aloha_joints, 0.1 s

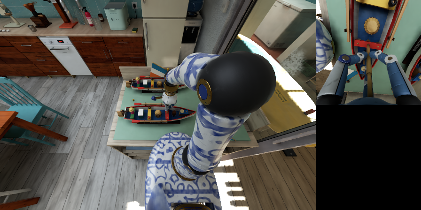R joints -45 7 -31 130 5 43 30, 373 84 1014, 1 0 -100, 94 -34 1, 5, tips 0 -10 146, 10 6 146, -8 4 146. Torso joints 583. Base. Head 0 57. Camera 10 151 1594, 55 0 -84, 0 -100 0
[-0.778, 0.125, -0.541, 2.271, 0.090, 0.759, 0.523, 0.03, 0.000, -0.010, 0.146, 0.010, 0.006, 0.146, -0.008, 0.004, 0.146, 0.583, 0.000, 0.000, 0.000, -0.003, 0.993]

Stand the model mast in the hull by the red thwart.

[-0.801, 0.139, -0.568, 2.278, 0.109, 0.741, 0.505, 0.00, 0.000, -0.003, 0.142, 0.000, 0.000, 0.140, 0.003, -0.002, 0.140, 0.583, 0.000, 0.000, 0.000, -0.003, 0.993]
